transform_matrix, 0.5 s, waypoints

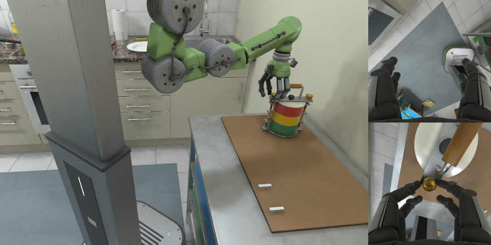R 467 -405 188, 0 0 -100, -47 -88 0, 33, tips 18 -24 147, 18 25 146, -18 23 146, -18 -24 146. L 325 477 195, 0 0 -100, 0 -100 0, 126, tips 18 74 147, 18 -74 147, -18 -74 147, -18 74 147. Base. Camera -460 -579 629, 70 44 -56, 55 -83 3
right matrix: 0.881 -0.473 -0.001 0.467 -0.473 -0.881 0.000 -0.405 -0.001 0.001 -1.000 0.188; gripper: 0.033; thumb: 0.018 -0.024 0.147; index: 0.018 0.025 0.146; middle: -0.018 0.023 0.146; ring: -0.018 -0.024 0.146
left matrix: 1.000 -0.001 -0.001 0.325 -0.001 -1.000 0.001 0.477 -0.001 -0.001 -1.000 0.195; gripper: 0.126; thumb: 0.018 0.074 0.147; index: 0.018 -0.074 0.147; middle: -0.018 -0.074 0.147; ring: -0.018 0.074 0.147
base: 0.000 0.000 0.000

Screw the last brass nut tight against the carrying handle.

right matrix: 0.879 -0.476 0.000 0.467 -0.476 -0.879 0.000 -0.405 0.000 0.001 -1.000 0.189; gripper: 0.021; thumb: 0.018 -0.018 0.147; index: 0.018 0.020 0.147; middle: -0.018 0.016 0.146; ring: -0.018 -0.016 0.146
left matrix: 1.000 0.000 -0.001 0.325 0.000 -1.000 0.001 0.477 -0.001 -0.001 -1.000 0.196
